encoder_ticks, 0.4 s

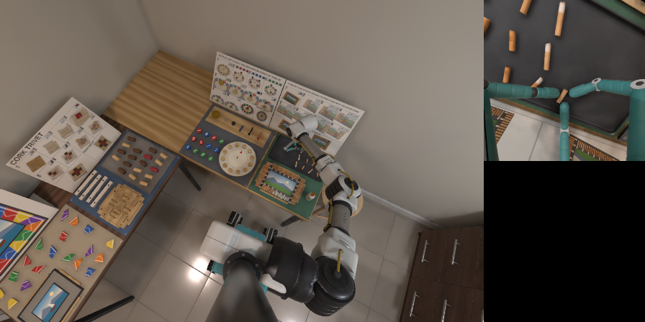R joints 58 12 -80 61 61 -78 -29, 645 -53 -15, 0 0 -100, 19 98 0, 18, tips 0 -15 168, 14 8 168, -13 8 167. Torso joints 486. Camera 30 17 1179, 33 15 -93, 39 -92 0
2708,2186,1135,2746,2741,1166,1713,18,0,-15,168,14,8,168,-13,8,167,486

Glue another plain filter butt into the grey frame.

2708,2186,1135,2747,2740,1167,1714,8,0,-10,168,9,6,168,-9,5,167,486
